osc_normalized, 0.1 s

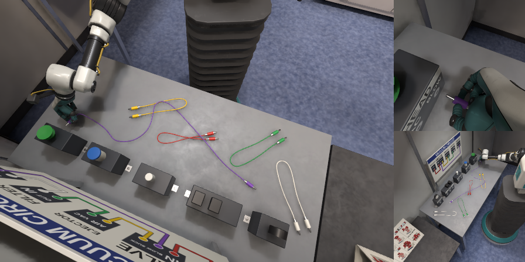R 397 -649 27, 51 13 -85, -35 -87 -34, 3, tips 19 34 106, 18 57 108, 7 45 63, -10 43 56, -22 42 51. Base. Camera 715 -150 718, -35 2 -94, 5 100 0

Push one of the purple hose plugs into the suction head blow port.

[0.021, -0.007, 0.007, 0.031, 0.061, 0.006, 1.00, 0.000, 0.000, 0.000, -0.002, -0.006, 0.000, 0.000, 0.000, 0.000, 0.000, 0.000, 0.000, 0.000, 0.000, 0.000, 0.000, 0.000, 0.000]
